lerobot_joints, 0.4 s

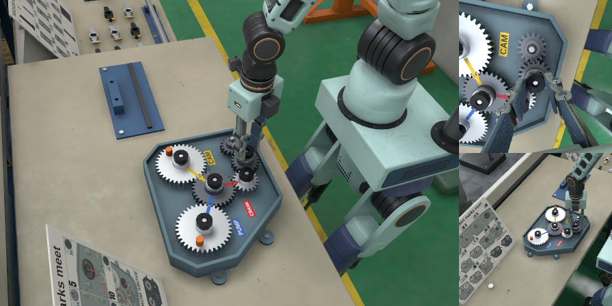R joints -12 9 -20 145 6 26 -127, 299 -32 101, 0 0 -100, -91 -41 1, 32. Torso joints 405. Base. Camera 605 551 828, -27 -60 -75, -94 34 7
{"j1.pos": -12.3, "j2.pos": 9.0, "j3.pos": -19.6, "j4.pos": 145.4, "j5.pos": 6.3, "j6.pos": 26.4, "j7.pos": -127.2, "grip.pos": 23, "t1.pos": 404.9, "forward.pos": 0.0, "left.pos": 0.0, "turn_left.pos": 0.0}

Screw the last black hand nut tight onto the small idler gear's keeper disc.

{"j1.pos": -12.3, "j2.pos": 9.0, "j3.pos": -19.6, "j4.pos": 145.4, "j5.pos": 6.3, "j6.pos": 26.4, "j7.pos": -127.2, "grip.pos": 13, "t1.pos": 404.9, "forward.pos": 0.0, "left.pos": 0.0, "turn_left.pos": 0.0}
